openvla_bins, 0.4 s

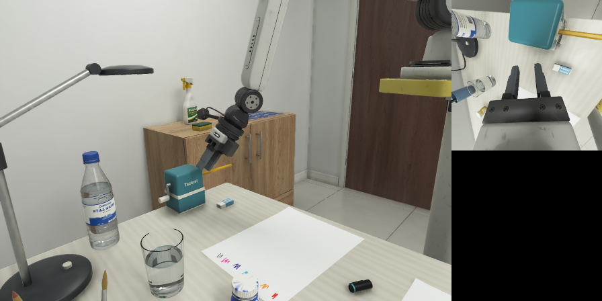R -50 36 715, -55 82 17, 46 12 88, 25. Camera 351, -4 -96 -27

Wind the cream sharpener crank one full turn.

108 141 107 105 205 163 96
